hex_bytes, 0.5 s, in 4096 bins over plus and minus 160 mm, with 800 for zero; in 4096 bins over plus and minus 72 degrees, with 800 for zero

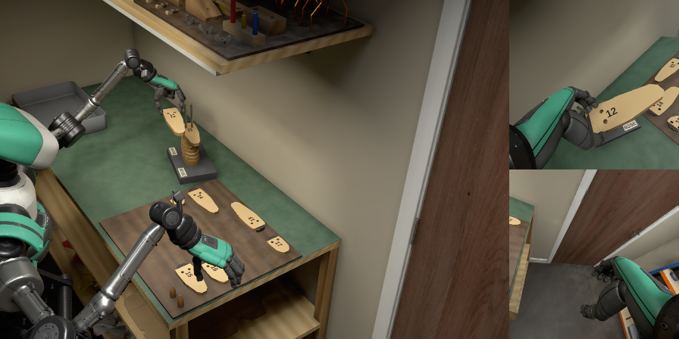R -57 970 995, 1 100 1, 100 -1 5, 61, tips 15 9 124, 21 85 126, 4 85 125, -12 86 122, -28 88 109. L -261 973 1810, 6 99 -8, -93 3 -37, 47, tips 15 -15 124, 24 -78 125, 6 -75 125, -10 -43 56, -22 -42 51. Base. Camera 1248, 2 56 83, 100 -3 0

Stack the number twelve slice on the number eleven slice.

8008008008008008005A78008008008008008008008008008008008008008008004627866F17F480B835AAF800800800800800800800800800800800800800800800800800800
